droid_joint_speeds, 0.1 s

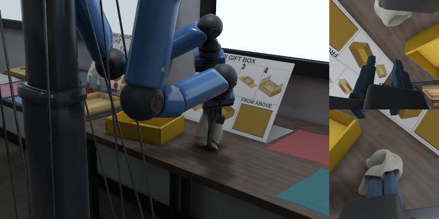R joints -1 -23 120 36 -63 -60, 409 -95 144, 53 53 -66, 77 -63 11, 6. L joints -47 15 102 -28 -111 -99, 455 -40 215, 36 26 -90, -71 70 -8, 28. Torso joints 757. Base. Camera -687 -894 553, 70 65 -29, 68 -73 1

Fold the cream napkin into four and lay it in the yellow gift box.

[-0.23, -0.06, 0.33, -0.56, -0.12, 0.84, 1.00, 0.30, 0.08, 0.03, 0.42, 0.04, -0.53, 0.67, 0.000, 0.000, 0.000, 0.00]
